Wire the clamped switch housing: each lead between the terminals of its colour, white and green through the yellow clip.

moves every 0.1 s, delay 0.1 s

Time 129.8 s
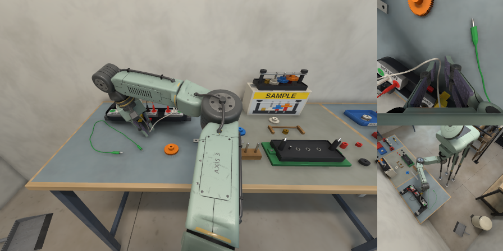C538 R455603376532594513416534457020e517554330 E500538

R501503501
hold
hold
hold
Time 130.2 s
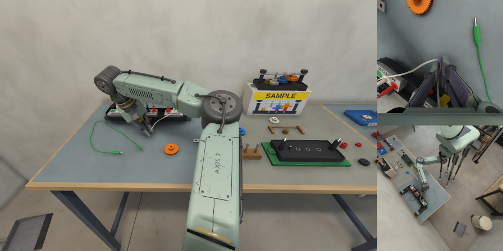C538 R456604376532594513416534457002e518554330 E500538

hold
hold
hold
hold
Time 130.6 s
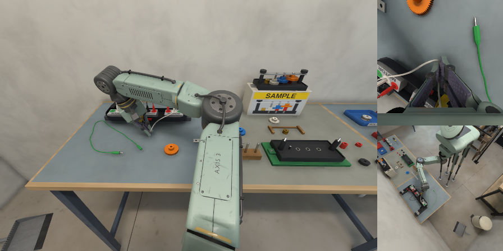C538 R456604376532594513416534457001e518554330 E500538

hold
R500497499502498500500
R500494499504496499500
R500489498509493497500
R500487498513489495500
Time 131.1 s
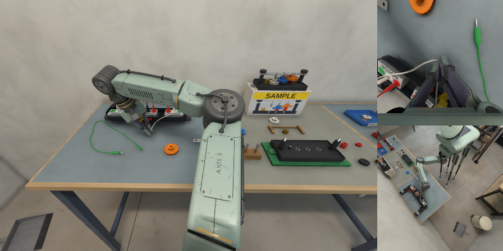C538 R456602376533592521420539455001e519552329 E500538

R501487496518485493500
R503489494521482491500
R504493490522481490500e514479486
R504497487523481488500e512481487
